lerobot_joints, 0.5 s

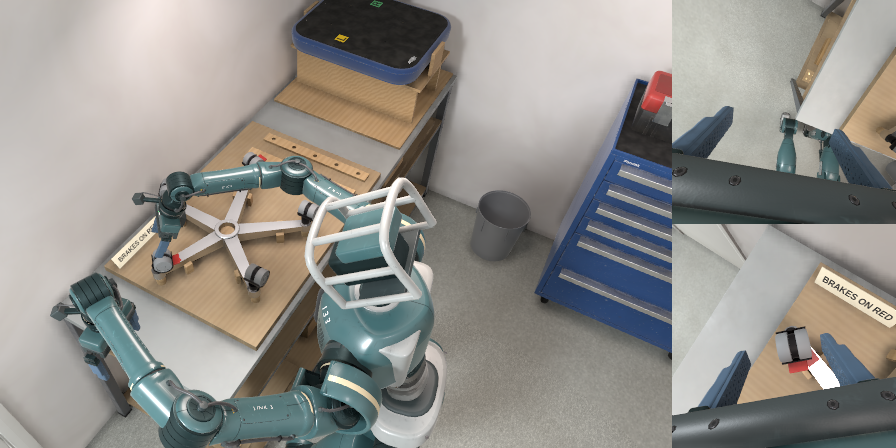R joints 93 24 -87 62 -91 71 3, 660 -120 218, 35 24 -91, 57 -82 0, 80. L joints 132 37 -119 75 -59 98 -148, 508 261 368, 0 0 -100, 0 -100 0, 110. Torso joints 324. Base. Camera -53 697 1476, 17 -63 -76, -95 -31 5
{"right_j1.pos": 93.2, "right_j2.pos": 24.2, "right_j3.pos": -86.6, "right_j4.pos": 62.0, "right_j5.pos": -90.8, "right_j6.pos": 70.5, "right_j7.pos": 3.3, "right_grip.pos": 73, "left_j1.pos": 132.2, "left_j2.pos": 37.1, "left_j3.pos": -118.7, "left_j4.pos": 75.3, "left_j5.pos": -58.6, "left_j6.pos": 97.7, "left_j7.pos": -148.1, "left_grip.pos": 100, "t1.pos": 324.4, "forward.pos": 0.0, "left.pos": 0.0, "turn_left.pos": 0.0}

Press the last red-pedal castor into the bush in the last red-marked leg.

{"right_j1.pos": 97.6, "right_j2.pos": 39.5, "right_j3.pos": -87.3, "right_j4.pos": 91.6, "right_j5.pos": -91.4, "right_j6.pos": 73.5, "right_j7.pos": 18.5, "right_grip.pos": 73, "left_j1.pos": 132.2, "left_j2.pos": 37.1, "left_j3.pos": -118.7, "left_j4.pos": 75.3, "left_j5.pos": -58.5, "left_j6.pos": 97.8, "left_j7.pos": -148.1, "left_grip.pos": 100, "t1.pos": 323.9, "forward.pos": 0.1, "left.pos": 0.0, "turn_left.pos": 0.0}
